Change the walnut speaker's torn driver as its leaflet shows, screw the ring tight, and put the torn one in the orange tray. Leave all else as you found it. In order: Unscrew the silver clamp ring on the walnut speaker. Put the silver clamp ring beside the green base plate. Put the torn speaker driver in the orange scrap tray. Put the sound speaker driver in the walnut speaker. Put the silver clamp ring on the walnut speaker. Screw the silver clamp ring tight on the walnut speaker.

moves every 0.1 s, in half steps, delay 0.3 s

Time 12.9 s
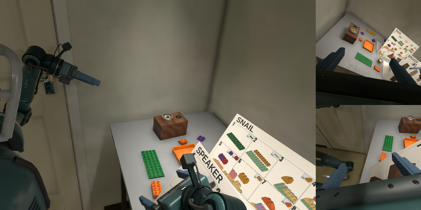C528 R506613350454552572578484561110e510632256 L446584443587546518537463415110e363624448

hold
R500496500 L500496500
R500488500e500488500 L500488500e500488500
R500478500e500476500 L500478500e502478499
R500466500e499466498 L500466500e502468499
R500458500e500458500 L500458500e498456501
R500448500e502452503 L500448500e495444503
R500448500e502454503 L500448500e497446502
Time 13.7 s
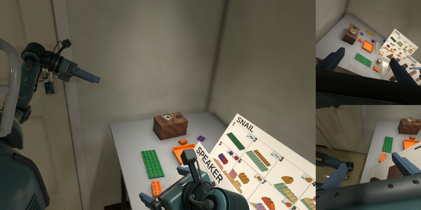C528 R506609350454552572578484561110e510627256 L446580443587546518537463415110e363620448

R500450500e501454502 L500450500e498450501
R500456500e500456500 L500456500e500456500
R500458500e500456500 L500456500e500458500
R500458500e500456500 L500456500e500458500
R500456500e500456500 L500456500e500456500
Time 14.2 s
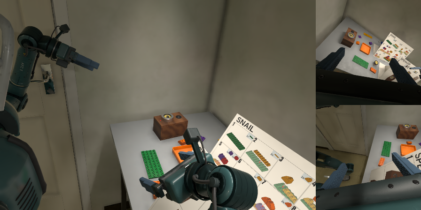C528 R506596350454552572578484561110e511615257 L446567443587546518537463415110e362606448

R500458500e499458498 L500460500e502460499
R500458500e499458498 L500460500e502460499
R500456500e500456500 L500456500e500456500
R500456500e500456500 L500454500e500454500
R500456500e500456500 L500454500e500456500
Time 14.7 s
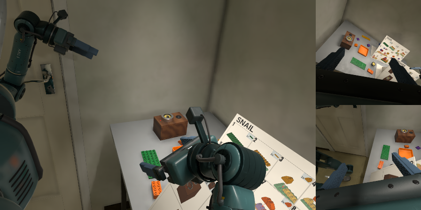C528 R506584350454552572578484561110e511604257 L446555443587546518537463415110e362595448

R500456500e500456500 L500458500e500458500
R500458500e500458500 L500460500e502460499
R500458500e500458500 L500458500e500458500
R500458500e500458500 L500458500e500458500
R500466500e498462497 L500466500e503468498
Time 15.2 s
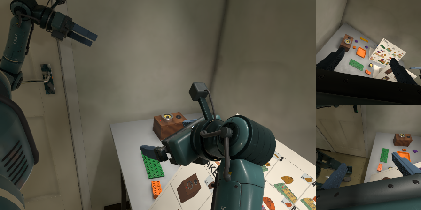C528 R506573350454552572578484561110e511592257 L446544443587546518537463415110e362583448

R500478500e497470495 L500476500e507480495
R500490500
hold
hold
hold
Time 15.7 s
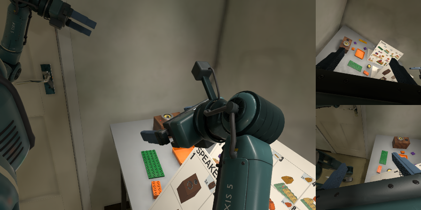C528 R506565350454552572578484561110e510584256 L446536443587546518537463415110e363576447

hold
hold
B504500492
B513500475
B523500457
B530499445
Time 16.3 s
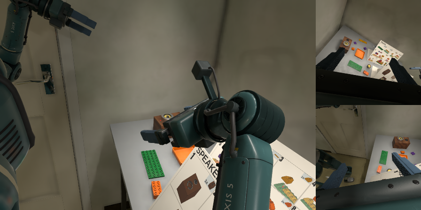C528 R506565350455552572578484560110e510584256 L447536443587546517536463415110e364576448

B530499444
B526500452
B517500468
hold
hold
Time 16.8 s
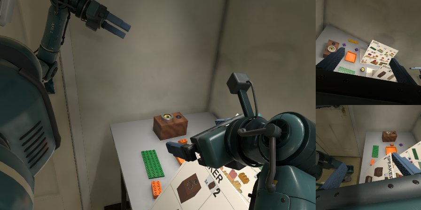C528 R522565337468552579588484545110e509584244 L481536439589546502521463409110e400576459

hold
hold
hold
hold
hold
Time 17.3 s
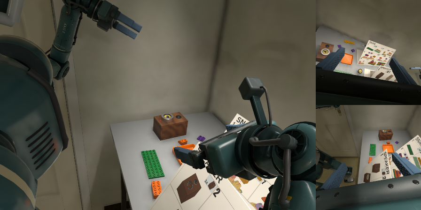C528 R523565336470552580589484544110e509584242 L484536438589546500519463409110e404576460

L508520512515508507500
L517544525529518514494
L526564538544528521500
L531576544551534525494
L533584548554540529500
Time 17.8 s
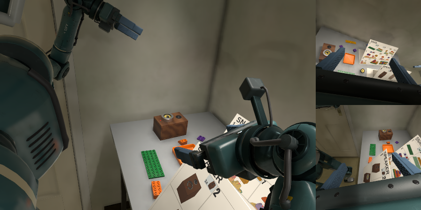C528 R524565335470552580589484544110e509584242 L486540441586550499515473405106e404577459

L533588548554546529496
L533590548554550529500
L533592548553552527496e511486505
L529592546548554528500e524498503
L528594544545558530496e537506501
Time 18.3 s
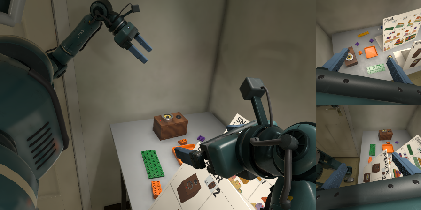C528 R524565336470552580589484544110e509584242 L495562453570571498477520405096e401574460

L528594544542560529500e548510499
L528594541539562529496e553516495
L526594541535566529500e556518493
L526594541532568529496
L524596539527568528500
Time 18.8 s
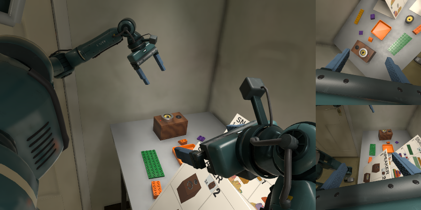C528 R524565336470552580589484544110e509584242 L503587465548588499427539444084e411576460

L523596537524570527496
L523594537519572528500
L523594537517572527496
L521588534513566525500
L519578531510560525500
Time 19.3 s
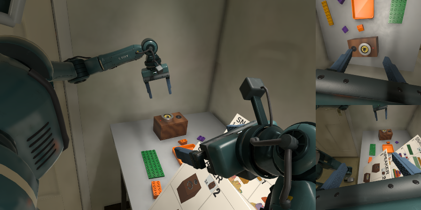C528 R524565336470552580589484544110e509584242 L509612476522598498403522508076e428579457

L514562524506548520500
L511544516502536513500
L507522510502520506500
hold
L500502500
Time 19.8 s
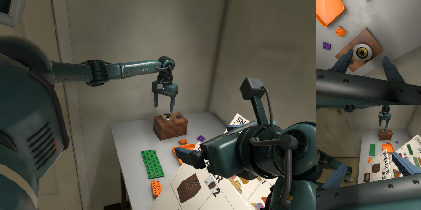C528 R524565336470552580589484544110e509584242 L514631483501600499416501555072e446578450

hold
L501502502500500500500
L507506500500512500500
L513514498500526500500
L518520497500536500500
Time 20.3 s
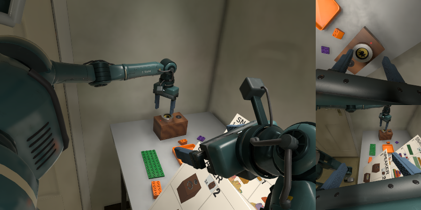C528 R524565336470552580589484544110e509584242 L514632484500600500418500557072e448577449

L519524499500538500500
L513528498500530500500
L507528500500518500500
L503524501
L502516499500502500460
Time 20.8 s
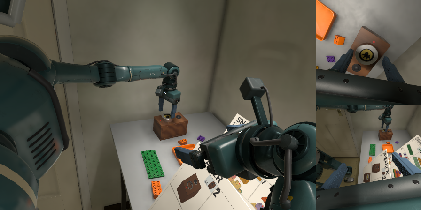C528 R524565336470552580589484544110e509584242 L518637484500600500437500578072e454577445

L500510500500500500460
L500504500500500500460
L500500500502500499460
L500500500502498499490
L500500500500498500490
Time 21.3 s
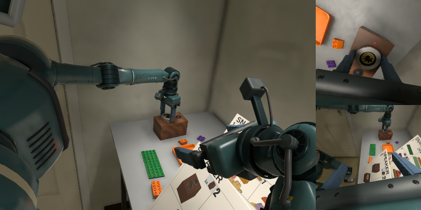C528 R524565335470552580589484544110e509584242 L519641483500600500440500580058e456577443

L500500500500500500490
L500500500500500500500
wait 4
L500502500
L500506500
L500508500500496500500
L500510500500490500500
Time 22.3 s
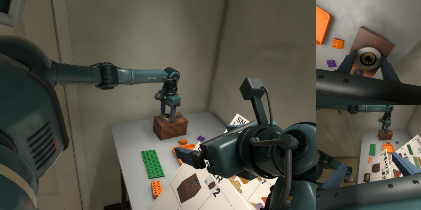C528 R524565336470552580589484544110e509584242 L519641483500600500440500580058e455577443

L500512500500480500500
L500512500500466500500
L500512500500448500500
L500510500501428502500
L498510501501436502500
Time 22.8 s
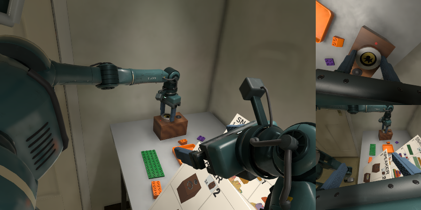C528 R523565335470552580589484544110e509584242 L519641483500600500430500571058e456577443

L498512501500464500500
hold
hold
L498506501501454502500
L498508501501408502500
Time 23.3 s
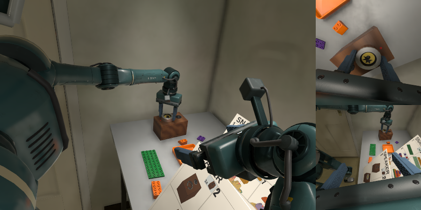C528 R523565335470552580589484544110e509584242 L519641483501600500408501539058e456577443

L498508501501386502500
L497506502501384502500
L497506502499384503500
L497504502499384503500
L496504501499384503500
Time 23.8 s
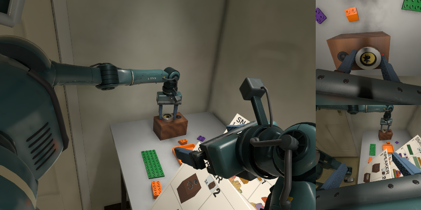C528 R524565335470552580589484544110e509584242 L519641483501600500405501468058e456578443

L496504501499384503500
L496504501499384503500
L494506499499386503500
L494506499499386503500
L494506499498384504500e508508490
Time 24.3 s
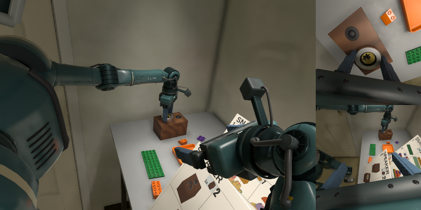C528 R524565335470552580589484544110e509584242 L519641484501600500480501402058e455578443

L496506498498384504500
L496506498499386503500
L495506496499386503500
L495506496499384503500
L495506496499384503500
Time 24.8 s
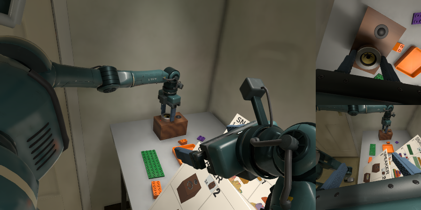C528 R524565335470552580589484544110e509584242 L519641484501600501575500433058e456579442

L496506498499386503500
L498506497499386503500
L498506497499386503500
L498506497499384503500
L498506497499384503500
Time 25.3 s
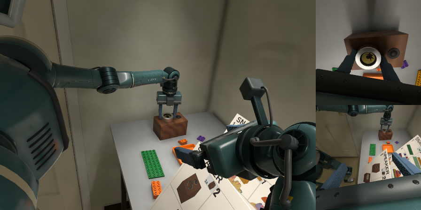C528 R523565335470552580589484544110e509584242 L519641484501600501595499531058e456580442

L498506497499386503500
L499506496499386503500e511504488
L499506496498386501500
L501506497498394501500
L499508498498432501500
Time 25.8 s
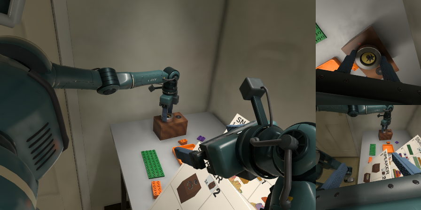C528 R523565335470552580589484544110e509584242 L518641484500600501522499598058e456581441

L499508498498472501500
hold
hold
L501502502500500500500
hold
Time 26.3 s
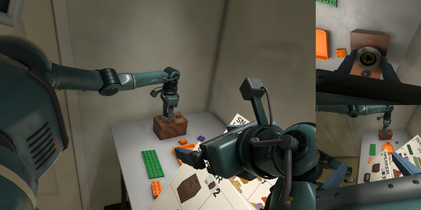C528 R524565335470552580589484544110e509584242 L518641484500600501471499596058e457581440

hold
hold
L500500500
hold
hold
hold
L500500500500500500513
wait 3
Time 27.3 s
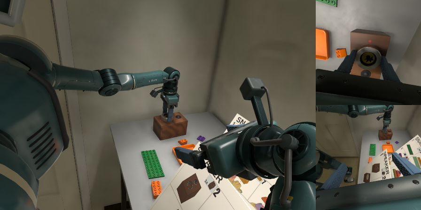C528 R524565335470552580589484544110e509584242 L518641484500600501471499596058e457581440

hold
L500502500498530501500
L500504500498576501500
L500502500497606499500
L498500501497614499500
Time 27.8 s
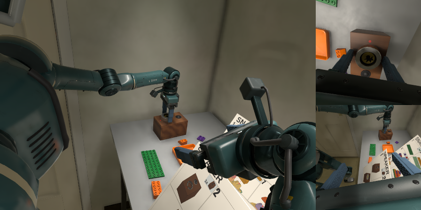C528 R524565336470552580589484544110e509584242 L518641484500600501472499596071e457581440

L499498503499616498500
L501498502499616498500
L501498502499616498500
L501498502499616498500
L499498503499616498500
